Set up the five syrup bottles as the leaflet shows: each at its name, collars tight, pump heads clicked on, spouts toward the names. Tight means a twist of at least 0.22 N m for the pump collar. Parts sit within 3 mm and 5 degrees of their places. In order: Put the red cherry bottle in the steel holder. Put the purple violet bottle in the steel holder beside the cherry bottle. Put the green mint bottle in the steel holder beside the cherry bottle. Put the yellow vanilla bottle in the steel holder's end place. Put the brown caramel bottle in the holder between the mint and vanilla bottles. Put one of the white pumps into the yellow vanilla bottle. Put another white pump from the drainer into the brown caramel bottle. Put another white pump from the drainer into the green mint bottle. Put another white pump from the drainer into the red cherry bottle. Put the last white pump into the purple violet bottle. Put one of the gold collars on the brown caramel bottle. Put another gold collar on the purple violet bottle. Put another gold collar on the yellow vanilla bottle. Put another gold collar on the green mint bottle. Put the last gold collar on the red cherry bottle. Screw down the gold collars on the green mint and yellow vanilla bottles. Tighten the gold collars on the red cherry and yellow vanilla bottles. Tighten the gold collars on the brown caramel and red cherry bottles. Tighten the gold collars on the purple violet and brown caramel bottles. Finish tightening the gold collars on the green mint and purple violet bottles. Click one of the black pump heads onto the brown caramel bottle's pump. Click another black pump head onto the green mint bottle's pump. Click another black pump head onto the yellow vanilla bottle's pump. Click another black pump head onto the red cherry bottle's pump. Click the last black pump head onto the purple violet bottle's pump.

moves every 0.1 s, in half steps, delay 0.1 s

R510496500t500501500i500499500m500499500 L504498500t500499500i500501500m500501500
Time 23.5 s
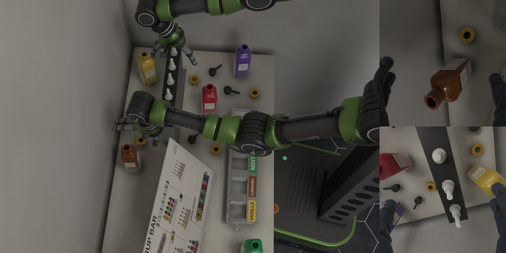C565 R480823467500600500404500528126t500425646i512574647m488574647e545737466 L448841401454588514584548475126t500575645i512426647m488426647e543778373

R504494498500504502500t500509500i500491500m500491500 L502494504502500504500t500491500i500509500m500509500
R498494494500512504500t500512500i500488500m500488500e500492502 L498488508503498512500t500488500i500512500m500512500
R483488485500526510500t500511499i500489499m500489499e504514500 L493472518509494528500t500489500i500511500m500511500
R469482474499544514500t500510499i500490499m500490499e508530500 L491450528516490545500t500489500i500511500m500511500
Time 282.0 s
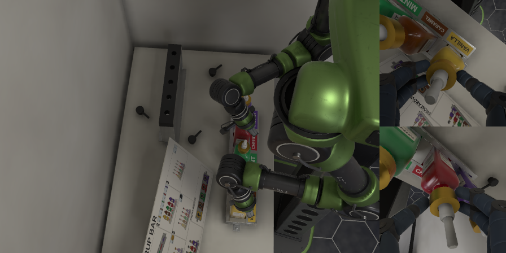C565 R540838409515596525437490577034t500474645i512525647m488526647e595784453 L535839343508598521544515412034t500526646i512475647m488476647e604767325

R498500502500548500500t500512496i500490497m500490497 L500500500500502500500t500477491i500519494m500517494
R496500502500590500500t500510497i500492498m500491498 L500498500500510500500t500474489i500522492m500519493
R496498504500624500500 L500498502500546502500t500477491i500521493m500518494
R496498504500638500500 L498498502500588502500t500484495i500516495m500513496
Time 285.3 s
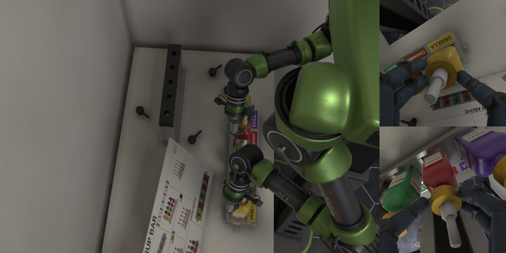C565 R540839409528596503526489596040t500472645i512529647m488529647e609781456 L534839343520598507456516412038t500528645i512468647m488476646e597764303

R502498496498356498500 L504498496500360498500
R504498496500356498500t500499501 L504500498500360498500t500499500
R504500496500382498500m500499500 L504500498498386498500m500501500
R504500498500426498500t500499500 L504500498498428498500m500502500
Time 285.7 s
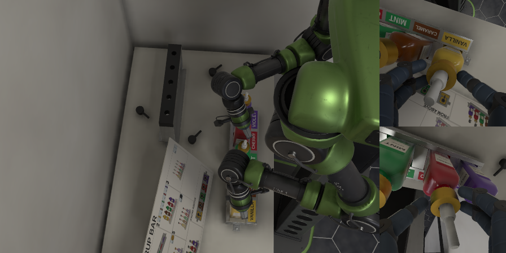C565 R540838408517596523449489585041t500471646i512529647m488529647e596784453 L535839343510598520533516407038t500527645i512470647m488475646e604766322

Lt500501500m500497500
hold
Lm500497500
Li500501499
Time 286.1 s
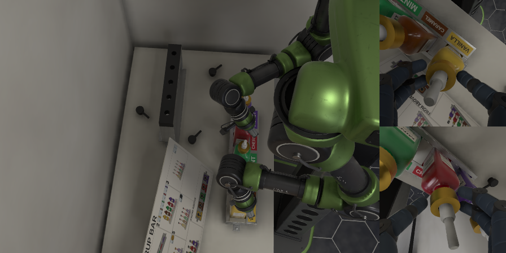C565 R540838408515596525437490577042t500470645i512529647m488529647e595784453 L535839343508598521545515412041t500529645i512471646m488472646e605766325

Lt500501501
Lt500502501m500499501
R500500502
R502500504
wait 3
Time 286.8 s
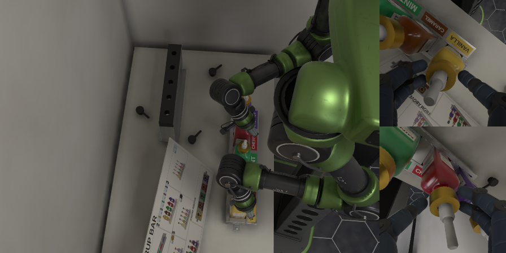C565 R541839409515596525437490577042t500470645i512529647m488529647e595784453 L535839343508598521545515412042t500530646i512471646m488471647e604766325

hold
Rt500505500i500495500m500495500 Lt500495500i500505500m500505500
hold
R500500500500502500500t500501500i500499500m500499500 L500500500500502500500t500495500m500505500
R500500500500510500500t500507498i500493498m500493498 Lt500499500i500501500m500501500
R498500500500546500500t500510497i500492498m500492498 Lt500489496i500508498m500509497
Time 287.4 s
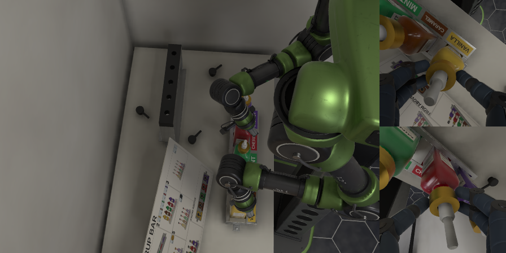C565 R541839409515596525438490578035t500474645i512525647m488526647e595784453 L535839343508598521544515412034t500526646i512474647m488475647e604766325

R496500502500590500500t500507499i500494499m500494499 Lt500478491i500517495m500517494
R496500504500624500500t500507499i500495499m500494499 L500498500500502500500t500474489i500521493m500521493
R496500504500638500500t500508498i500494498m500493498 L500498502500508502500t500476490m500519493
R496500504500642500500 L498498502500534502500m500520493
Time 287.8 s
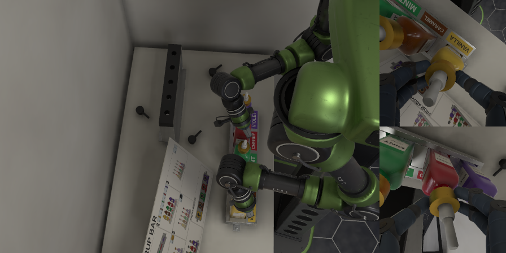C565 R540839409526596515483490598031t500476645i512523646m488524647e603782454 L535839343508598521544515411029t500523644i512476646m488477646e604766324

R498500506500642502500t500506498i500495499 L498498502500566500500
R498500506500636502500m500494498 L496498502500590500500t500477491m500519494
R500500504500624502500 L496498502500594500500t500478491i500519494m500518494
R498498502500584502500 L498498502500570500500i500518494m500516495
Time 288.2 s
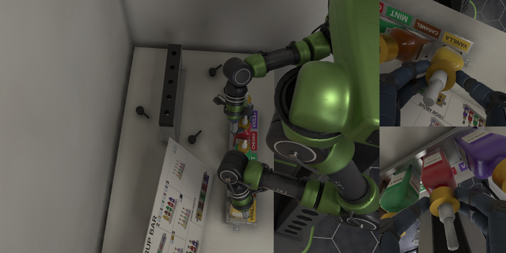C565 R540839409529595492560489580031t500476645i512524646m488525646e617778458 L535839343514598516510515402029t500523644i512476646m488479646e601766314

R500498500500544502500 Lt500479492m500515495
Ri500494498m500493498 Lm500512496
Rt500506498 Lt500481493m500510496
L506498498502504500500t500482494i500518494m500509497
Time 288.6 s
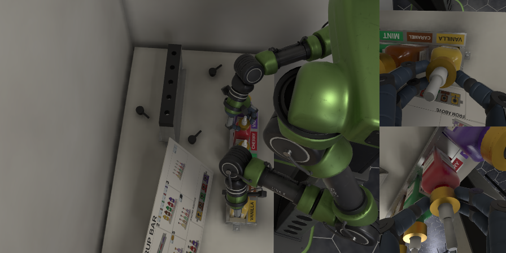C565 R540839409525595484579489560031t500476645i512524646m488525646e620776460 L534839343517598512487515402028t500523644i512475647m488481646e599766311

Rt500508498i500493498m500492498
Rt500509497i500492498m500491498 Lt500483494
Rt500510497 Lm500508497
hold
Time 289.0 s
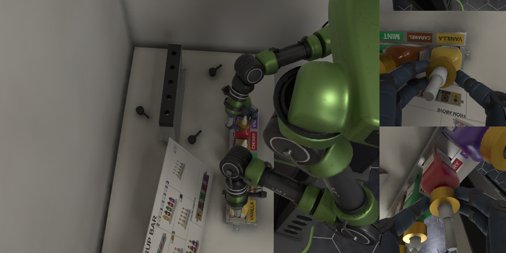C565 R540839409525596484579490560031t500476645i512523646m488524646e620776460 L534839343517598513487515402028t500523644i512475647m488481646e600766311

hold
hold
Rt500509498
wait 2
Rt500504499i500496499m500496499 L508498498500480498500
R502498500500494500500t500500499i500499500m500499500 L508498498500462498500
R502498498500460500500t500498500i500502500m500501500 L508498498500462498500
R502500496500420500500t500498500i500503500m500503500 L506498500500478500500
R500500494500384500500t500498500i500503500m500503500 L502500500t500489497i500514495m500505498
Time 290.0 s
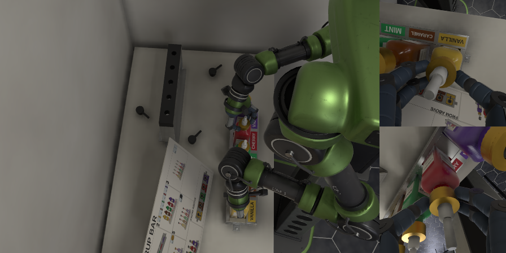C565 R540839409526596487572489568034t500474645i512525646m488525647e617777458 L535839343515598515504515401028t500523644i512475647m488480646e601766315

R500500494500366500500t500498500 Lm500505499
R500498494500360500500
R502498496500358498500 Lt500488497
R504498496500358498500t500499500i500501500m500501500
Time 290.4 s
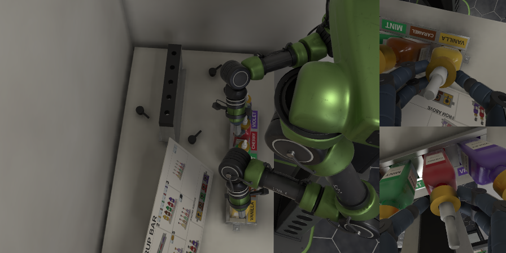C565 R540839409527596509506489599038t500472645i512527646m488528647e604782455 L534839343515598516505515401029t500523644i512474646m488480646e601766315

R506500498500364498500t500499500
R504500498500404498500t500498500i500501500
R504500498500448496500t500499501i500501500
R502500500t500499501
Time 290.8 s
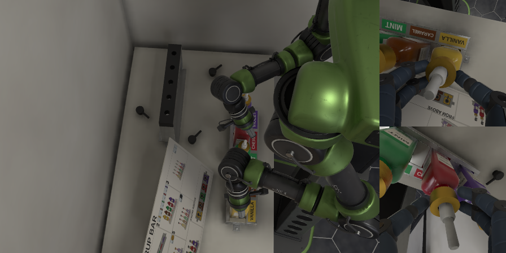C565 R541839409515596525440489579041t500471645i512528646m488528647e595784453 L534839343515598516505515401029t500523644i512474646m488480646e601766315

hold
Lt500490497
hold
hold
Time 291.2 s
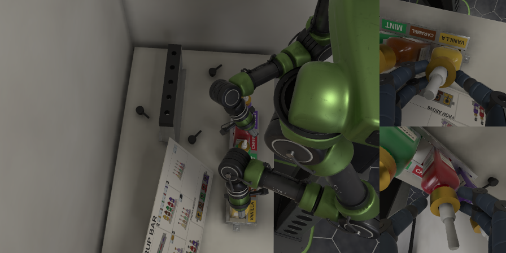C565 R541839409515596525437490577041t500470646i512529646m488528647e595784453 L534839343515598516505515401029t500523644i512474646m488480646e601766315

Rt500505500i500496500m500496500 Lt500492498i500511497m500504499
Ri500495500m500495500 Lt500497499i500504499m500501499
R500498502500502502500t500502500i500499500m500499500 L500500502502502500500t500501500i500499500m500499500
R500498502500510502500t500508498i500495499m500494499 L500498502t500502500i500498500m500498500
R500500502500548500500t500510497i500493498m500492498 L502486500t500503500i500497500m500497500
R498500502500590500500t500507498i500495499m500494499 L502470500t500504500i500496500m500496500
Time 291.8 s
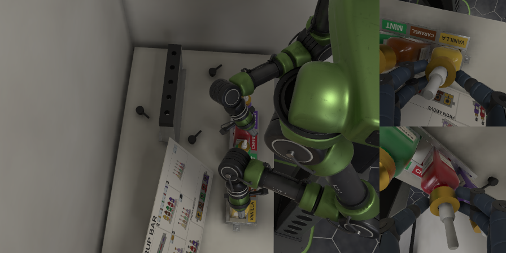C565 R541839409516596525440489579032t500475645i512524646m488525647e596784453 L534839343515598516504516401033t500525645i512472647m488478646e602766315

R496500504500624500500t500506498i500495499m500494498 L502440500500500502500t500507500i500495500m500490500
R496500504500638502500 L498418502504506504500t500506501i500498500m500490500
R498500504500642502500t500507498 L486410505512522507500m500494500
R498500504500642502500t500508498i500495499m500493499 L472420511520542507500m500499501
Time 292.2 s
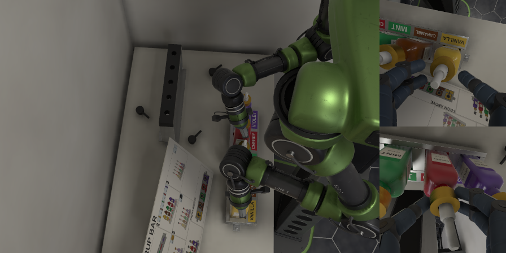C565 R540839409528595510504489599031t500476645i512524646m488525646e606781455 L534829343514598517502517401046t500532645i512468647m488468646e604764315

R500500506498636502500i500494499 L455440516526558501500m500501500
R500500506498624502500 L447460522526568495500m500501500
R500498504498586502500 L452476534525578489500
L472486547519588489500
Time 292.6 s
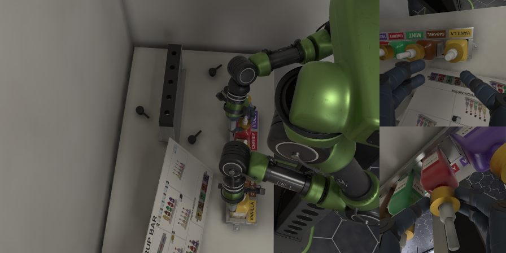C565 R540839409527595487572489569031t500476645i512524646m488525647e619777459 L528819346521594525471531409047t500533646i512468647m488468646e602768325

Rt500506498i500496499m500494498 L499494558508590494500
Rt500504499i500497499m500496499 L523498563500586500500
L537498560495570512500
L540498554497552520500
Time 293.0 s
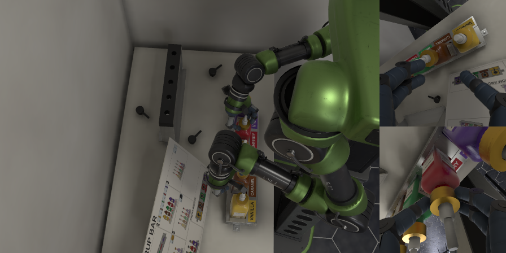C565 R540839409525595483579490560032t500476645i512524646m488525647e620776460 L527818356535593514432536436047t500533646i512468647m488468646e590771310

R500500498i500496499m500495499 L540502546497536526500
Rt500505498 L538508538495522524500
L531524529489506518500
L521550521480488509500
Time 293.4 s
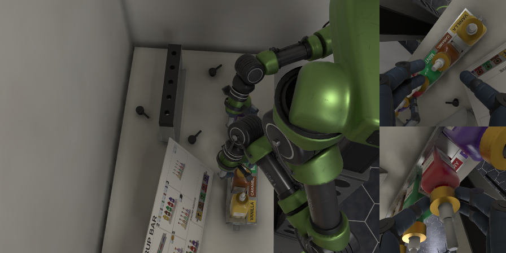C565 R540839409525596484579490560032t500476645i512524646m488525647e620776460 L534818363524597505416523451047t500533646i512468647m488468646e572769292

Rt500506499i500495499m500493498 L511572515478470503500
Rt500508498i500493499m500492498 L506586508484452499500
L504580502492448500500
L502562498498456500500
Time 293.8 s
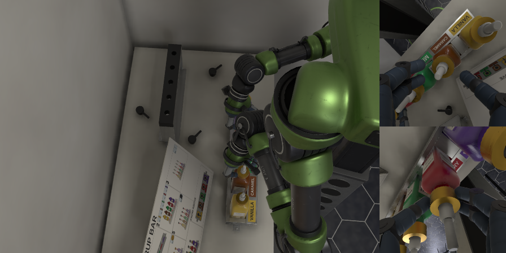C565 R540839409525596484579490560031t500476645i512524646m488525646e620776460 L536830365522598498426515435047t500533646i512468647m488468646e566773297

Rt500507498i500494498m500493498 L502538498500472500500
Rt500506499i500495499 L500518498
Rt500505499i500496499m500494499
Rm500495499
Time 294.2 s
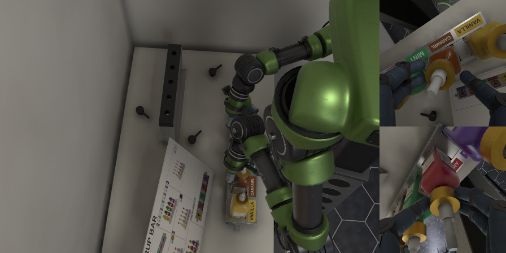C565 R540839409525596484579490560031t500476645i512524646m488524646e620776460 L536837365522598501437515424047t500533646i512468647m488468646e567774298

Rt500505499
Rt500504499i500497499m500495499
Rt500503499m500497499 Lt500496500i500504500m500504500
Rt500501500i500499500m500499500 Lt500495500i500505500m500505500
R500500500500494500500t500499500i500501500m500501500 Lt500495500i500505500
R500500498502460500500t500498500i500502500m500502500 Lt500495500i500505500m500505500
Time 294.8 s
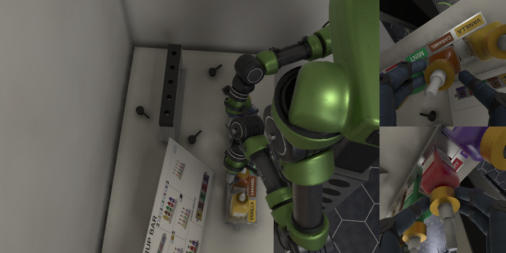C565 R540839409525596484579490560033t500475645i512525646m488525647e620776460 L536837365522598501437515424040t500529646i512471647m488472646e567774298

R500500496502420500500t500497500i500503500m500503500 Lt500497499i500503499m500502499
R500500494500384500500t500497500i500503500m500503500 L500500500500502500500t500488496i500510497m500509498
R500500494498366500500m500502500 L498500500500508500500t500486495i500512497m500511497
R500498494498358500500t500498500i500501500 L498500502500542500500t500490497i500510498m500508498
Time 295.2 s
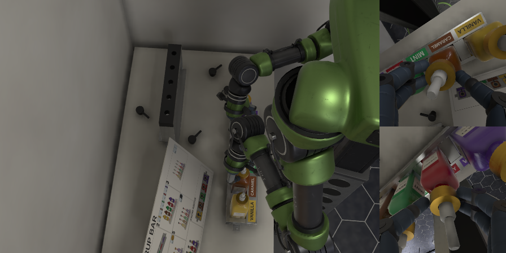C565 R540839409529596497545489589039t500472645i512528646m488528647e611780456 L536837365522598501437515424032t500524644i512474646m488476646e567774298

R502498494500356498500t500498500 L500500504500580500500
R504498496500356498500 L502500504500610500500i500510497
R506498496500366498500 L502500504500622500500t500488497i500513497m500511498
R504498498500404498500 L502500504500626500500t500486496i500514496m500512497
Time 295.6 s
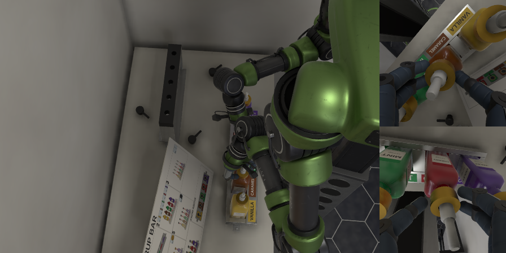C565 R540839409521596519465489593041t500470645i512528646m488529647e598783454 L536837366521598492410515459031t500523644i512474646m488476646e561772294

L502500504502626500500t500484495i500515496m500513497
R502500500500482498500 L504500504502626500500t500486495i500513496m500511497
L506500504502626500500t500488496i500512497m500510497
L506500504500624500500t500489497i500511497m500509498
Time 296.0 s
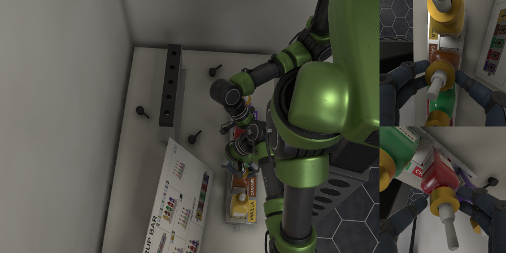C565 R540839409515596525437489577042t500470645i512528646m488529647e595784453 L536837366510597480406516529030t500523644i512475646m488476646e554768286

L506500502500622500500t500490497
L506500500502612500500i500510497m500508498
L506500500502596500500t500491498i500510498
L504500500502564500500
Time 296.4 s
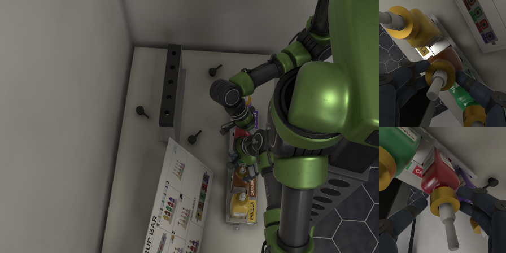C565 R540839409515596525437490577042t500470645i512528646m488529647e595784453 L536837366495597478446516583031t500523644i512475646m488476646e553763279

Li500509498m500507498
Lt500491497
L500500500500502498500t500492498i500508498m500506499
Lt500493498i500507498m500505499
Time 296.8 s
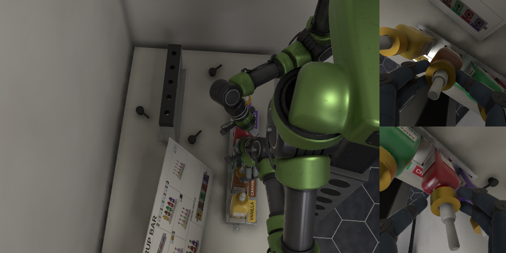C565 R541839408515596525437490577042t500470645i512528646m488529647e595784453 L537837366490597480464515592031t500524645i512475647m488476646e555762278

hold
hold
hold
R500500502500502500500t500505500i500496500m500495500 Lt500497499i500504499m500503499
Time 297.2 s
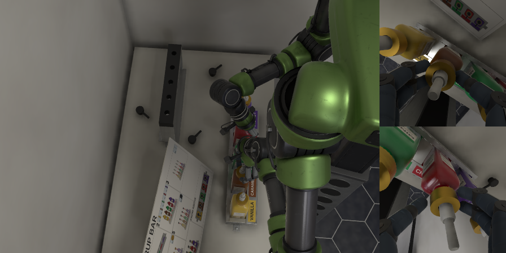C565 R541839409515596525437490577042t500470645i512528646m488529647e595784453 L536837366491598480464515592031t500524645i512475647m488476646e556762278

L502500500500494500500t500499500i500500501m500500501
Rt500501500i500499500m500499500 L500500500500470500500t500501500i500498500m500498500
R500500500500508500500t500507498i500495499m500494498 L498500500500440500500t500502500i500497500m500497500
R500500502500546500500t500511496i500492498m500490497 L496500500500410500500t500503500m500497500
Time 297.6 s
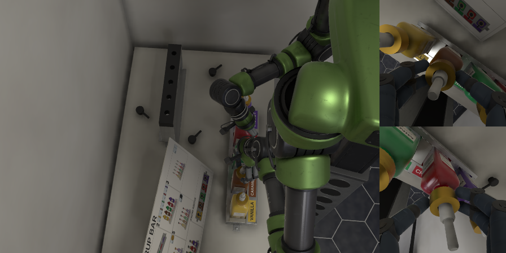C565 R540839409515596525438490578034t500474645i512525646m488526647e595784453 L536837366494598479452515586035t500526645i512473647m488474647e554763279

R498500502500590500500t500507498i500495499m500494498 L496500500500392500500m500498500
R496500504500624500500t500507498i500495499m500493498 L496500502500382500500t500502500
R498500504500638500500t500508498i500495499m500492498 L496500502498378500500
R498500506500642502500t500509497i500493498m500490498 L498498500498374502500
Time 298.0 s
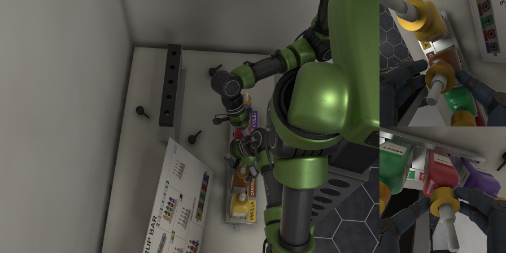C565 R540839409527595512493489599031t500476644i512524646m488525646e603782454 L536837366508598480409516539040t500528645i512471647m488472647e555768285

R500500506500642502500t500511497i500492498 L498498498498374502500t500501500
R500500506500636502500t500512496i500491497m500489497 L498498496498374502500
R500498504500624502500m500488497 L498500496498374500500
R500498502500586502500t500511497i500491498m500489497 L500500494498374500500
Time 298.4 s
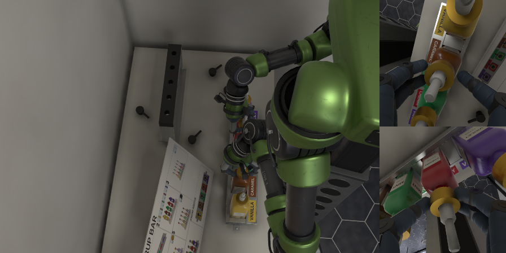C565 R540839409528595489566489574030t500477644i512523646m488525646e616778458 L536837366520598490407516468041t500529645i512471647m488472647e561772293

Rt500510497i500492498 L500500496498382500500
R500498498500514502500 L500500496498416500500
Rt500507498i500494499m500492498 Lm500499500
Rt500505499i500496499m500493498 L500500498500486500500t500501501
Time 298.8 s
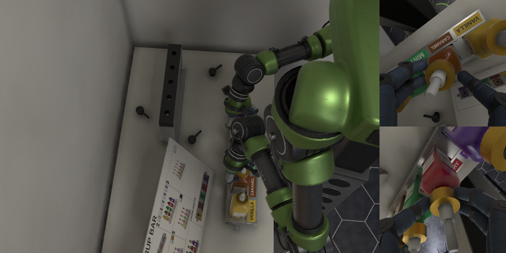C565 R540839409525596484580490560031t500477644i512523646m488525646e620776460 L536837365522598502437515424041t500529645i512471647m488471647e567774298

hold
hold
Rm500494498
hold
Rt500504499i500497499m500496499 Lt500495500i500505500m500504500
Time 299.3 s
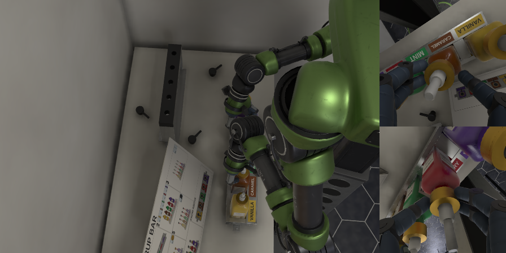C565 R540839409525596484579490560031t500476645i512524646m488525646e620776460 L536837365522598502438515423042t500530646i512471647m488471647e567774298

R500500500t500501500i500499500m500498500 Lm500505500
R500500500500492500500t500499500i500501500m500501500 Lm500505500
R502500498500460500500t500498500i500502500m500502500 Lt500494498i500505498m500503499
R502500496500420500500t500497500i500503500m500503500 L500500500500508500500t500499500i500503500m500502500
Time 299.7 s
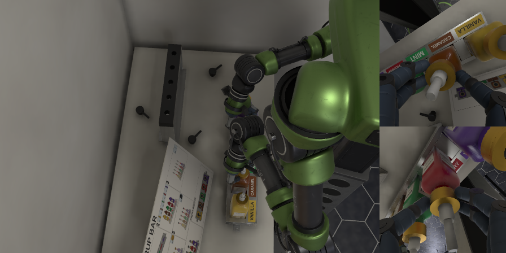C565 R540839409525596486576490564034t500474645i512525646m488526646e619776460 L536837365522598502437515424033t500525646i512474647m488475647e567774298

R500500494500386500500 L500500502500542500500i500503500
R498500494500366500500m500501500 L498500504500580500500i500503500
R500498494500358500500 L498500504500610500500m500502500
R502498494500356498500 L500500504500622500500t500499499i500504499
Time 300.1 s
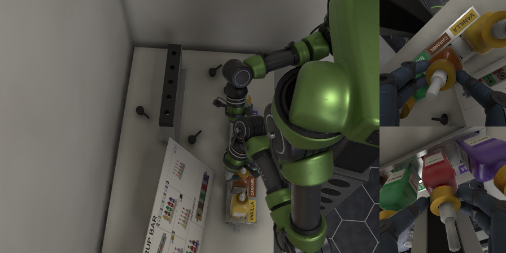C565 R540839409528596506516489598038t500472645i512527646m488528646e607781456 L536837366521597494415516450033t500526646i512474647m488476647e563773295

R504498496500356498500t500499500i500501500 L502500504500626500500
R506500496500366498500t500498500m500501500 L504500504500628500500
R504500498500404498500 L504500504502628500500i500505499
L504500504502628500500t500498500
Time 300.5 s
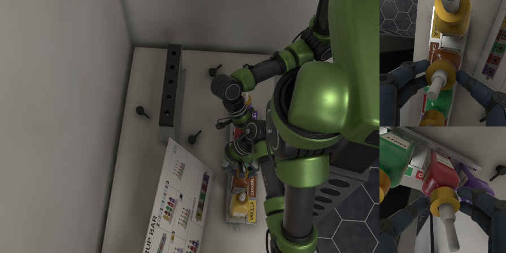C565 R541839409516596524443489582041t500471645i512528646m488529646e596784453 L536837366512597481403516520033t500526645i512475647m488476647e556770288

R502498500500482498500 L506500504502626500500
L506500502502622500500
L506500502502610500500i500505498
L504500500502596500500t500497499m500501500
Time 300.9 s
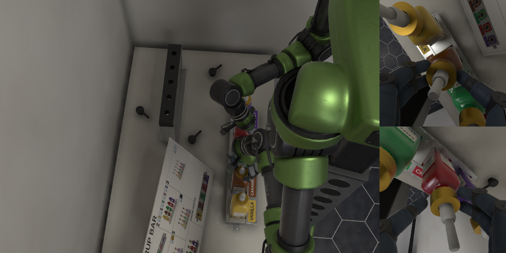C565 R541839409515596525437490577041t500470645i512528646m488529647e595784453 L536837366497597477440516578033t500526646i512476647m488476647e553764281

L504500502502564500500
Ri500501500 L502500502502534500500
R500500502
hold
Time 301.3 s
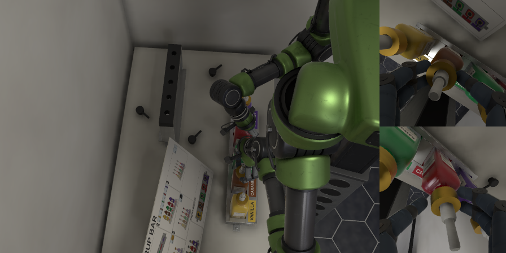C565 R541839408515596525437490577041t500470645i512529646m488529647e595784453 L536837366490598480464515592032t500526645i512476646m488476647e556762278

Lt500496500i500505499
hold
hold
Lt500496499
R502500502 L502500500i500506499
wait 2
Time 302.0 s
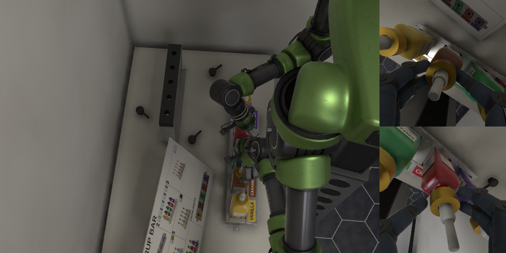C565 R541839409515596525437490577042t500470645i512529646m488529647e595784453 L537837366491598480464515592032t500525646i512476647m488476647e556762278

R500500502 Lm500501499
Li500506498
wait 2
R500500502500502500500t500504500i500496500m500495500 Lt500502499i500501499m500495500
L500500500500494500500t500503499i500500499m500494500
Rt500504500 L500500500500470500500t500503499i500499499
